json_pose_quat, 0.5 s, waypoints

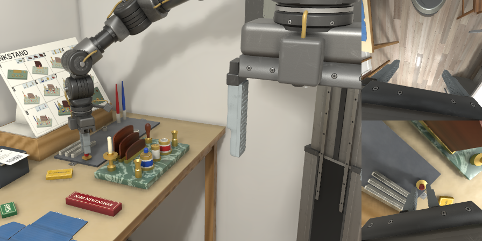R 433 -589 850, 0 0 -100, 9 100 0, 23. L 569 395 1233, 0 0 -100, -50 86 0, 110. Base. Camera 858 633 1398, -52 -79 -34, -83 55 -1
{"right": {"position": [0.433, -0.589, 0.850], "rotation": [0.001, -0.046, -0.999, -0.001], "gripper": 0.023}, "left": {"position": [0.569, 0.395, 1.233], "rotation": [0.000, -0.261, 0.965, -0.002], "gripper": 0.110}, "base": [0.000, 0.000, 0.000]}

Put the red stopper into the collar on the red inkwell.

{"right": {"position": [0.433, -0.588, 0.834]}}
